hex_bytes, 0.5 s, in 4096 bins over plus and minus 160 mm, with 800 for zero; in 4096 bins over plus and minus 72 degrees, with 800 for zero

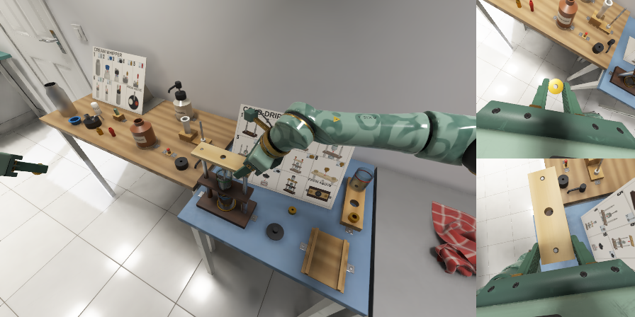R 16 409 373, -49 83 26, 45 -1 89, 58. L -514 380 340, 10 82 56, 99 0 -17, 26. Base. Head -4 45. Camera 664, 0 71 70, 100 0 0

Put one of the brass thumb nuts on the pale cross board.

7C980085E8047FE7FA91A800800800800800800D92800800800800800
